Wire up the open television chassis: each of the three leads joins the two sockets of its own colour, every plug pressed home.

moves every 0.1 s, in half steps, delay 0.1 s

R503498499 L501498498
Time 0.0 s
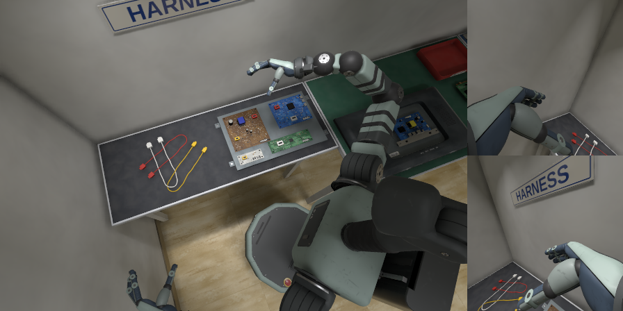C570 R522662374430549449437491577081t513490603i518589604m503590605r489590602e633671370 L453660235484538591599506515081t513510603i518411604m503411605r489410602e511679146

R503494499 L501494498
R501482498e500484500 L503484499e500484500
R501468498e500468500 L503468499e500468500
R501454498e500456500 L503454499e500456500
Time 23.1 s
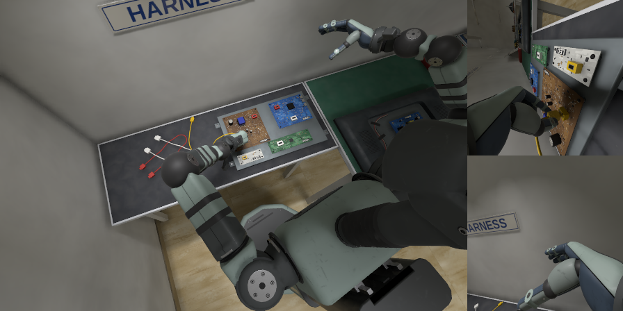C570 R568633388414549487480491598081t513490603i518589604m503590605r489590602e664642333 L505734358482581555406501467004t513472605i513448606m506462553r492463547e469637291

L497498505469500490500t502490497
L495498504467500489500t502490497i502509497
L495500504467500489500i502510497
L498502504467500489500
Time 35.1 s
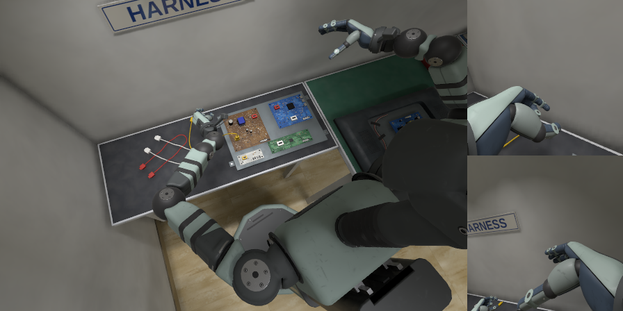C570 R568633388414549487480491598081t513490603i518589604m503590605r489590602e664642333 L470721380520564574594510466017t513481604i513440606m505463563r492466556e457665276

L443534467498464483500
L446546466497466485500
L454554468498470487500
L472536480499482493500
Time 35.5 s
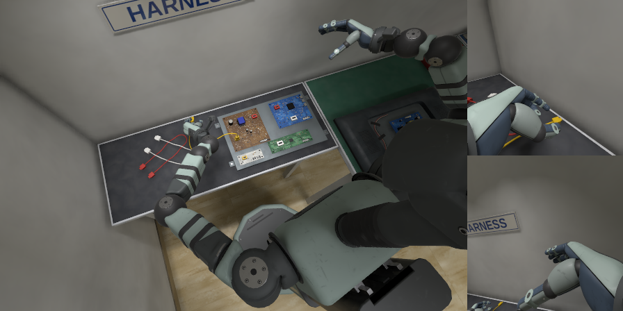C570 R568633388414549487480491598081t513490603i518589604m503590605r489590602e664642333 L458729373508564577600498491017t513481604i513440606m505463563r492466556e457671272

hold
hold
hold
L491508516497502501500
L481518535497504501500
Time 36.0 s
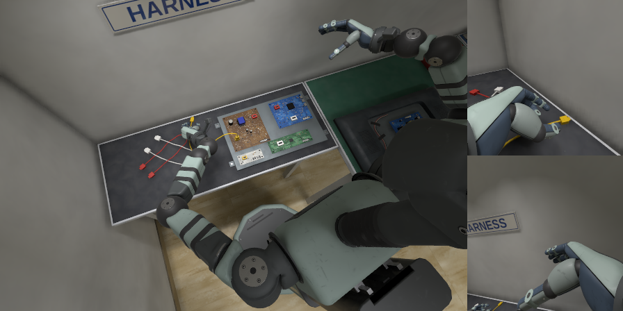C570 R569633389414549487480491598081t513490603i518589604m503590605r489590602e664642333 L456732372505563577600496496017t513481604i513440606m505463563r492466556e458674271

L477528542496506500500
L481536535495504502500
L488544523
L493546512499502502500
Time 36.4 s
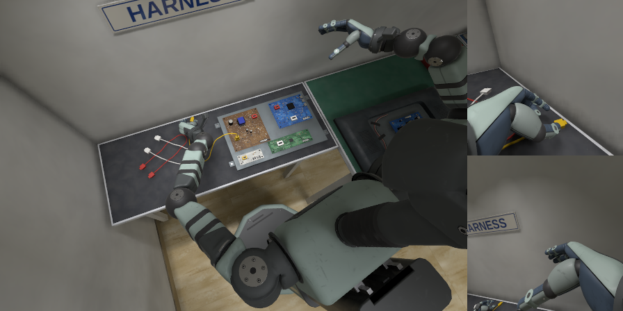C570 R568633389414549487480491598081t513490603i518589604m503590605r489590602e664642333 L452738380507566575600496493017t513481604i513440606m505463563r492466556e465675279

L496530503
hold
hold
hold
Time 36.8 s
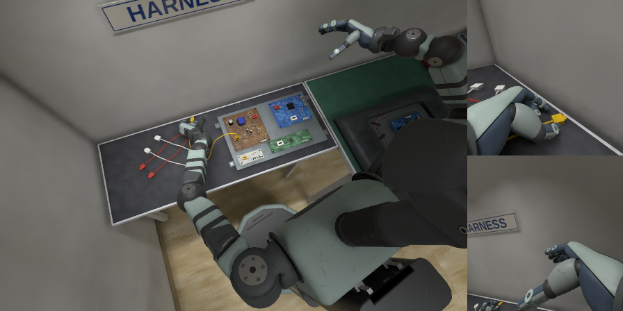C570 R568633388414549487480491598081t513490603i518589604m503590605r489590602e664642333 L451745382508567574600497492017t513481604i513440606m505463563r492466556e470678282

hold
L505496503504510500500
L509494509507518499500
hold
L502496501503504499500
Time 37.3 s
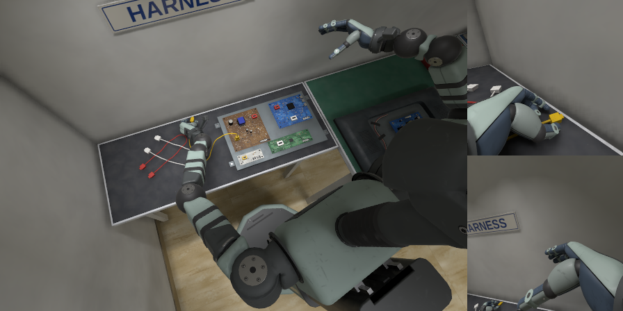C570 R569633389414549487480491598081t513490603i518589604m503590605r489590602e664642333 L452744383513565575599497486017t513481604i513440606m505463563r492466556e470678282

L501498498
hold
hold
hold
L501500498
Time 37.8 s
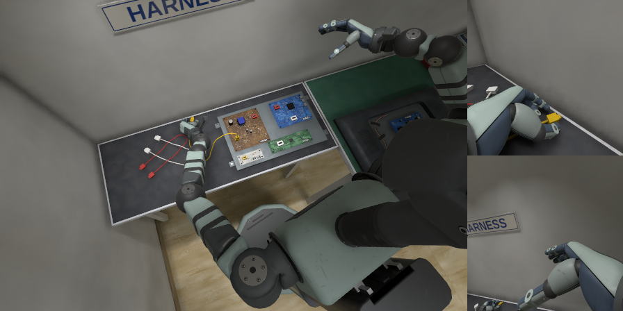C570 R569633388414549487480491598081t513490603i518589604m503590605r489590602e664642333 L453744384514564576599497484017t513481604i513440606m505463563r492466556e470678282

L501504498
L501506498498498499500
L500508496
L500508496
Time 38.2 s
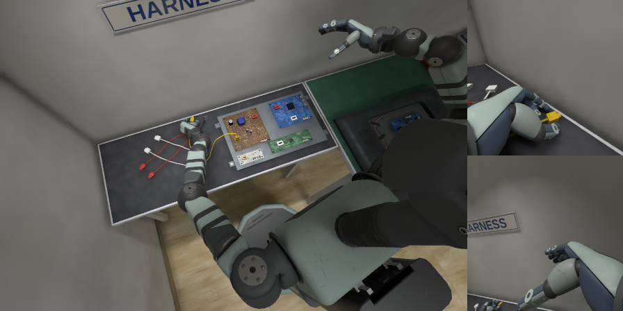C570 R568633388414549487480491598081t513490603i518589604m503590605r489590602e664642333 L453745384514564575599497485017t513481604i513440606m505463563r492466556e471679282

L500510496
L499508497
L502498496t500499500
L501496498
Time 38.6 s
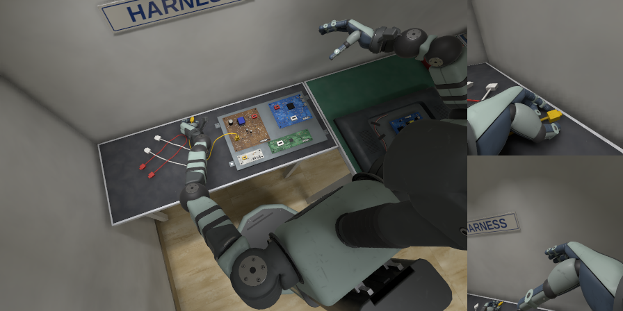C570 R569633388414549487480491598081t513490603i518589604m503590605r489590602e664642333 L453746384513564576599497485016t513481604i513441605m505463563r492466556e472680283

hold
hold
hold
Li499500499
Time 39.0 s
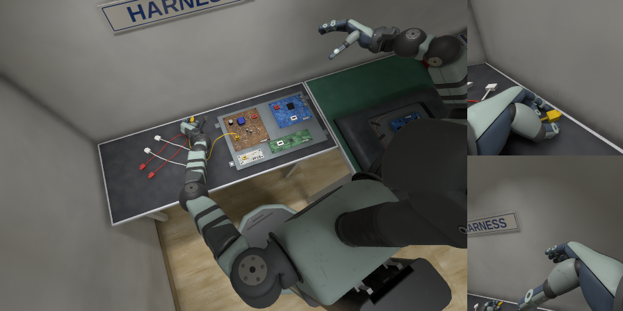C570 R568633389414549487480491598081t513490603i518589604m503590605r489590602e664642333 L453746384514565575599497485016t513480604i513441606m505463563r492466556e472679283

Li499500500
L499500497502500501500
Lt500498500i500503500
Lt500496500i500505500
Li500506500
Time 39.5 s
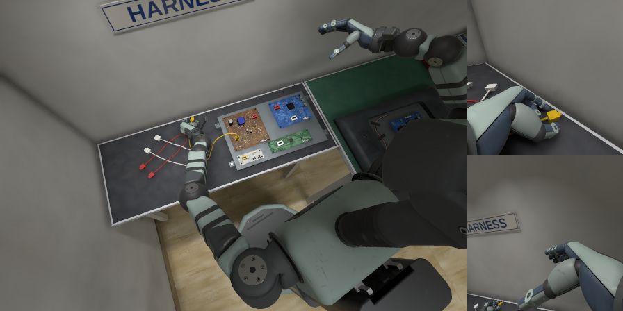C570 R569633388414549487480491598081t513490603i518589604m503590605r489590602e664642333 L453746384513564576599497485016t513480604i513441605m505463563r492466556e472679283

L502500496t500496500
Li500506500
Lt500497500i501507499
Lt500497500i501507499
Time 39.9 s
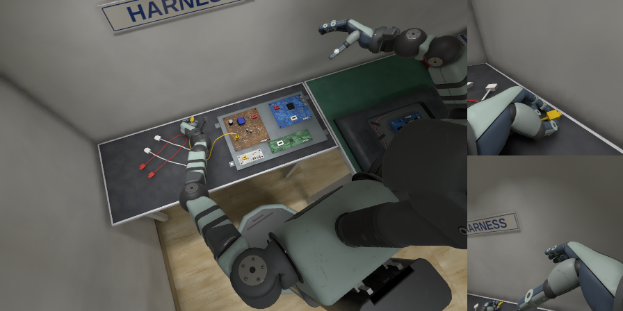C570 R568633388414549487480491598081t513490603i518589604m503590605r489590602e664642333 L453746384513564576599497485009t513476604i513445606m505463563r492466556e472679283

Lt500497500i501507499
Li500504499m500500499r500500499
Lt500493498i501509497m500500498r500500498
Lt501489496i502513495m500500497r500500497
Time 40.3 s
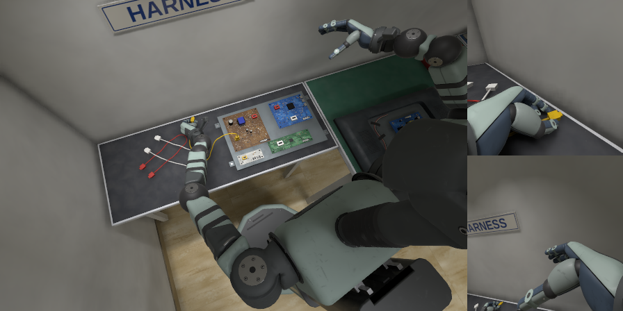C570 R568633388414549487480491598081t513490603i518589604m503590605r489590602e664642333 L453746384513564576599497485006t513475605i513449606m505463563r492466556e472679283

Lt501490497i502510496
Lt500494498i500506498m500500497r500500498
Lt500496499i500504499r500500498
L499498497m500500497r500500498
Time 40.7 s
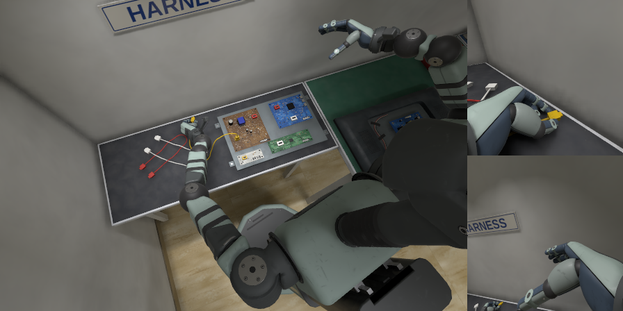C570 R568633389414549487480491598081t513490603i518589604m503590605r489590602e664642333 L453747384513564576599497485005t513474604i514450605m505463560r492466553e472680283

Lt501494498i501506498r500500498
Lt501495499i501504499m500500497r500499498
L499488497
L499464497
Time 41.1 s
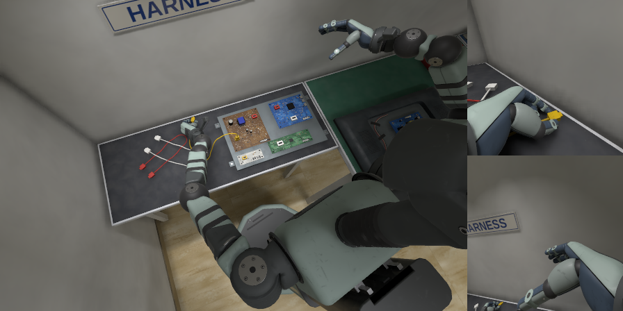C570 R569633388414549487480491598081t513490603i518589604m503590605r489590602e664642333 L453746384513564575599497485006t513475604i513450605m505463556r492466550e472680283

L500434496500502500500t500495499
L505412491496506503500
L514404487490514506500
L523410483485522510500i500506498
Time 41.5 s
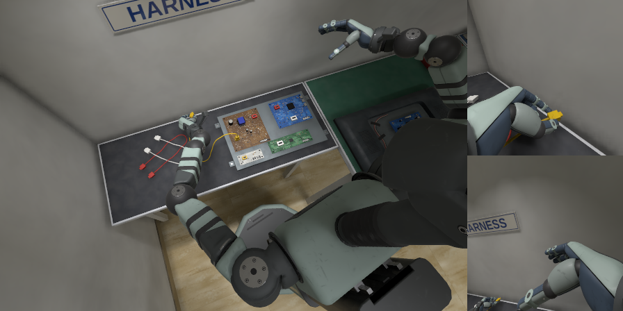C570 R568633388414549487480491598081t513490603i518589604m503590605r489590602e664642333 L454732383515566574598498482006t513475604i514450606m505463555r492465550e464673280

L529426480482528513500t501493498i501507498r500499499
L532444479480532512500t501492498i501508498m500500499e477462488
L533460477482532513500t501493498i501506498m500500498r500499498
L531474476483532514500t500495498i500505498
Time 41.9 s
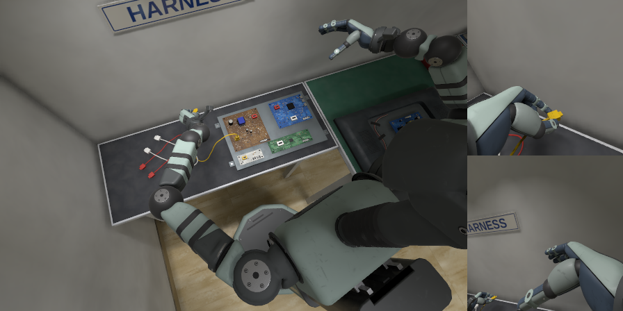C570 R569633388414549487480491598081t513490603i518589604m503590605r489590602e664642333 L460719379522576560593503462006t513474604i513450606m505463555r492464549e456661276

L531484476484534516500t500496499m501500500
L531492476485534515500m500500501r500500501
L531496476487534516500t501495499i501504499
L530498478487534516500m500500501
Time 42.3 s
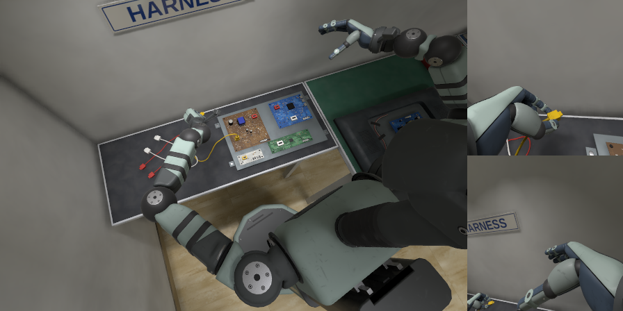C570 R568633388414549487480491598081t513490603i518589604m503590605r489590602e664642333 L467716374526585545580507441006t513475604i513450605m505463554r492464548e453655274

L530498478490534515500
L531498476491534516500
L531498476493534517500
L531498476493536517500
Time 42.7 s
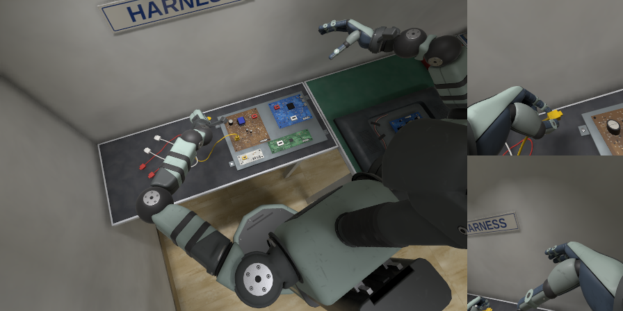C570 R568633389414549487480491598081t513490603i518589604m503590605r489590602e664642333 L474716369525591532562510422006t513475604i514449605m506463555r492464549e452651273

L531496476494536515500e493492492
L530498475496534516500
L529498477498534517500
L529498477499534518500
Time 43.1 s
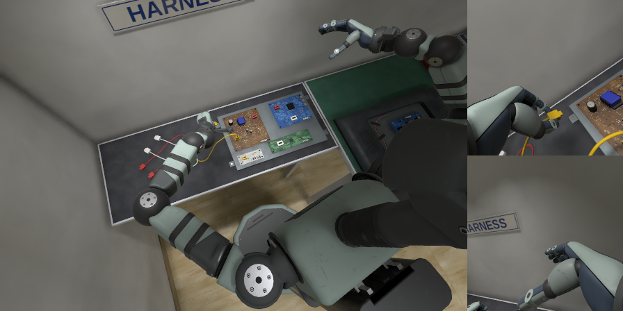C570 R568633388414549487480491598081t513490603i518589604m503590605r489590602e664642333 L480716364521595522539513409006t513475604i514449605m506463555r492464549e451649271

L530498475499536518500
L530498475501534519500
L530498475501534519500
L530498475504534518500
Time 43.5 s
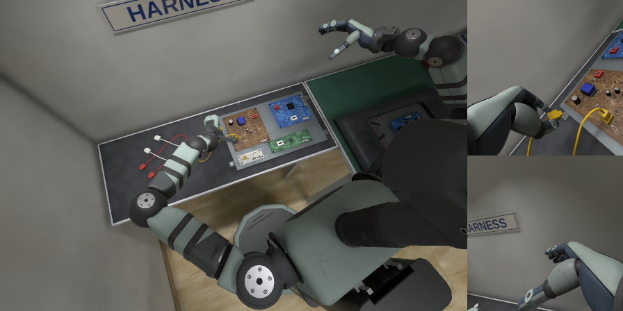C570 R568633388414549487480491598081t513490603i518589604m503590605r489590602e664642333 L486716360513597518512517402006t513475604i514449605m506463555r492464549e450646270

L527498476504534518500
L527500476504534518500
L527500476506534519500e496500495
L527498476507534520500
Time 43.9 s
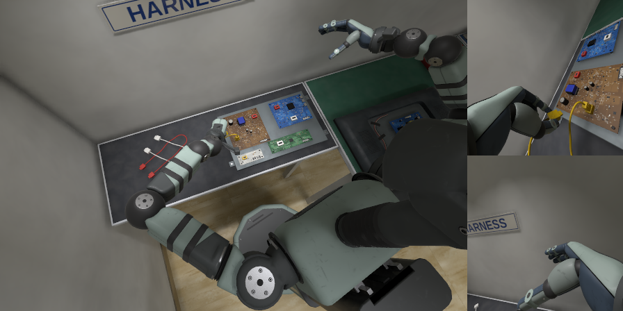C570 R568633388414549487480491598081t513490603i518589604m503590605r489590602e664642333 L492716355504598518485519403006t513475604i514449605m506463555r492464549e449643269

L528498474507532520500
L528500474507532520500
L527500476510532519500
L525502475510532519500
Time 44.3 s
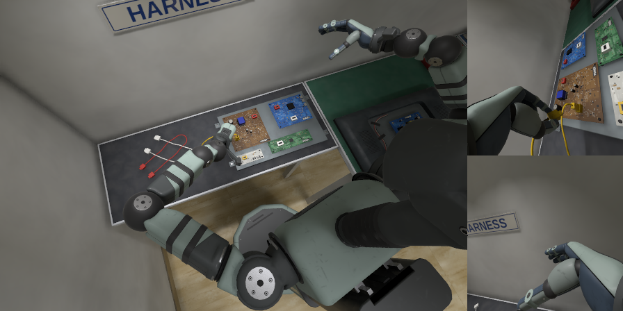C570 R568633388414549487480491598081t513490603i518589604m503590605r489590602e664642333 L497716351496597523463520409006t513475604i514449605m506463555r492464549e449643268

L525502475510532519500
L523506474512532520500
L525506475512532520500
L525508475512532520500e497512496
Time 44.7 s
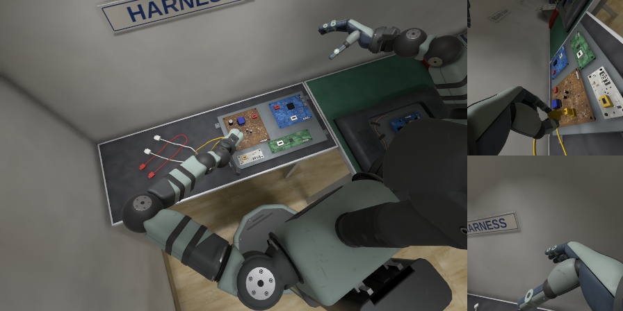C570 R569633388414549487480491598081t513490603i518589604m503590605r489590602e664642333 L502717346488593534437519425006t513475604i514449605m506463555r492464549e448642267

L524510477514530521500e498514499
L522512476515530519500
L523512474515530519500
L523512474515530519500
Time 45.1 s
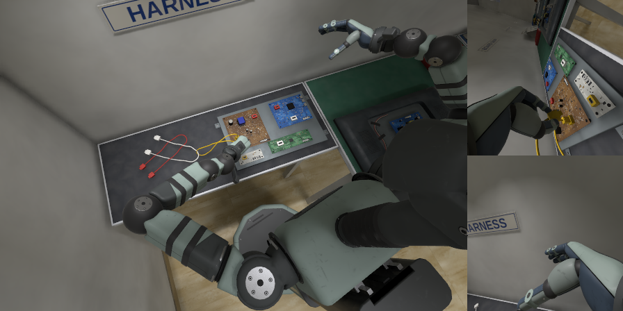C570 R568633388414549487480491598081t513490603i518589604m503590605r489590602e664642333 L507719342483588544421515440006t514475604i514449605m506463555r492464549e448644267

L522512476515530522500
L522512476515530522500
L518510480514524517500
L509506487509512509500
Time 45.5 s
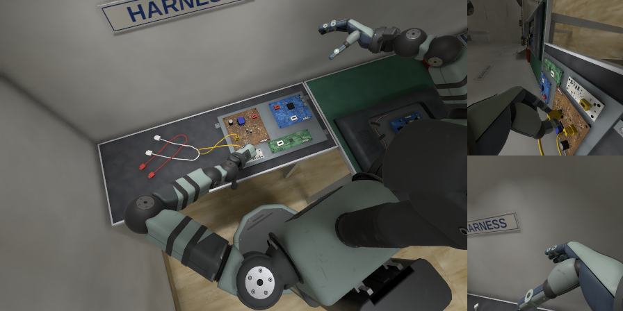C570 R569633388414549487480491598081t513490603i518589604m503590605r489590602e664642333 L512722338482579558408506462006t514475604i514449605m506463555r492464549e448646267

hold
L499500497500500500500
hold
hold
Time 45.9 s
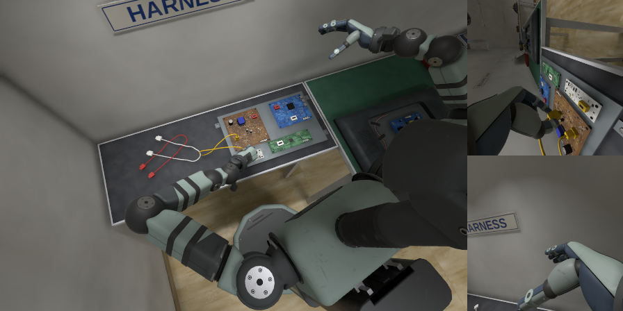C570 R568633388414549487480491598081t513490603i518589604m503590605r489590602e664642333 L513722337482577560406505465006t514475604i514449605m506463555r492464549e448647267

hold
L503512499499500502500
L504526502500502504500
L504532502499502506500
L502532501497502505500e508522511
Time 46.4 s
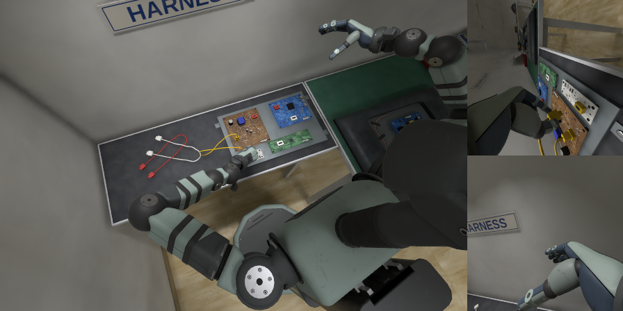C570 R568633388414549487480491598081t513490603i518589604m503590605r489590602e664642333 L513726337481577560406503466006t514475604i514449605m506463555r492464549e449648268

L501534498
L499532497
L500518496502500501500
hold
